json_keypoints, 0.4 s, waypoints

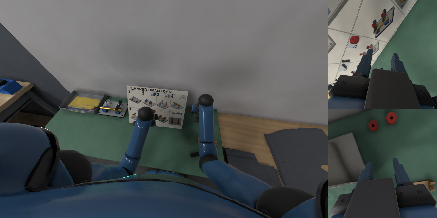R 563 -156 948, 23 0 -97, -7 -100 -2, 49. L 457 142 963, 36 0 -93, -87 -36 -33, 46. Base. Head 9 54. Camera 102 11 1621, 57 9 -81, 15 -99 0
{"right": {"points": [535.8, -155.4, 1064.7, 565.9, -121.1, 948.5, 560.8, -190.0, 947.4]}, "left": {"points": [414.3, 141.6, 1075.3, 428.1, 129.7, 952.1, 486.0, 153.5, 974.2]}, "base": [0.0, 0.0, 0.000], "head": [0.150, 0.950]}

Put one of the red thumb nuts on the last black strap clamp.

{"right": {"points": [652.8, -148.1, 1017.5, 668.9, -114.2, 898.4, 658.7, -182.6, 897.6]}, "left": {"points": [414.3, 141.6, 1075.3, 428.0, 129.7, 952.1, 486.0, 153.4, 974.1]}, "base": [-0.1, 0.0, 0.000]}
